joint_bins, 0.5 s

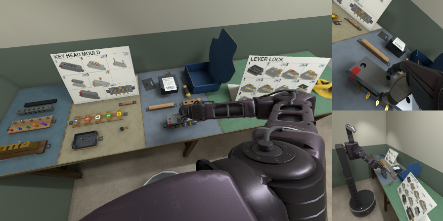R joints 41 67 -84 121 17 -58 89, 391 -233 77, -6 9 -99, 98 -18 -8, 48, tips 13 12 105, 20 73 106, 6 73 106, -9 36 47, -18 35 43. Torso joints 793. Base. Head -21 58. Camera 116 -29 677, 49 -19 -85, -36 -93 0

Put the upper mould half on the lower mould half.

121 121 127 116 119 135 131 106 128 128 128 128 128 128 128 128 128 128 128 128 128 128 128 128 128 128 128 128 128
